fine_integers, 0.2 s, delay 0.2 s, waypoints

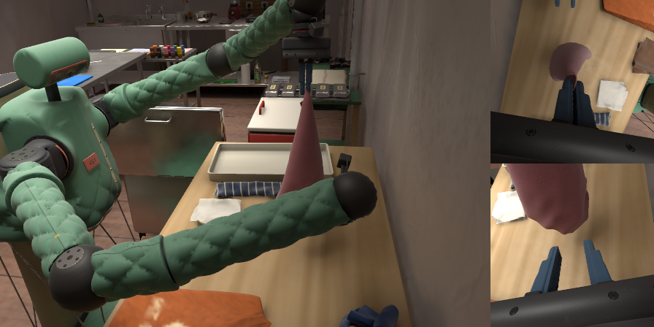R 889 -389 227, -13 75 -65, 99 17 0, 31. L 845 -212 457, -1 -24 -97, -100 1 0, 2. Base. Camera 799 -1165 746, -10 88 -46, 99 9 -4
88908,-38889,22716,-15403,-18179,-7106,3083,84485,-21168,45670,20798,-20993,2522,187,0,0,0

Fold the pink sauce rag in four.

88874,-38620,22712,-15253,-18247,-7038,3083,84134,-21002,45751,20333,-21620,2644,47,3,4,2
